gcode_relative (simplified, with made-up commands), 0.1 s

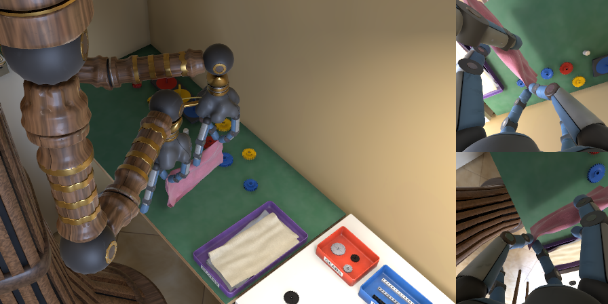R 336 7 976, -2 5 -100, 63 -77 -5, 0, tips 0 -9 177, 115 0 177, 0 10 177, -123 0 175. L 522 93 974, -1 -3 -100, -59 80 -2, 0, tips 0 4 177, 115 0 177, 0 -15 177, -116 0 177. Base. Camera 21 -1018 2297, 29 59 -75, 91 -41 3

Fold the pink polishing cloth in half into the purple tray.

T1 G91 G1 X3.0 Y-9.2 Z5.2 A0.1 B0.0 C-0.7 S0.0
T2 G91 G1 X4.5 Y-10.9 Z5.3 A0.2 B0.0 C-0.9 S0.0
